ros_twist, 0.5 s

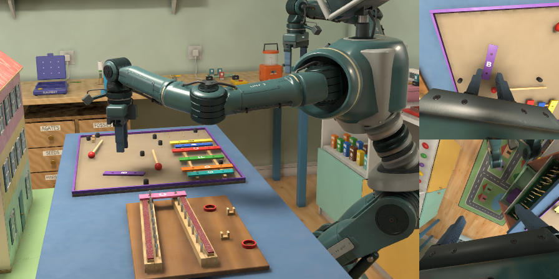R 339 -241 228, 0 0 -100, 0 100 0, 110. L 528 461 91, 1 0 -100, 47 -88 1, 31. Base. Camera -480 1554 505, 53 -80 -26, -84 -55 -2

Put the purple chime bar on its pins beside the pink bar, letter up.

right_twist: {linear: {x: 0.000, y: 0.000, z: 0.000}, angular: {x: 0.00, y: 0.00, z: 0.00}}
right_gripper: {position: 0.110}
left_twist: {linear: {x: 0.001, y: 0.001, z: -0.093}, angular: {x: 0.00, y: 0.00, z: 0.00}}
left_gripper: {position: 0.038}
cmd_vel: {linear: {x: 0.000, y: 0.000}, angular: {z: 0.000}}
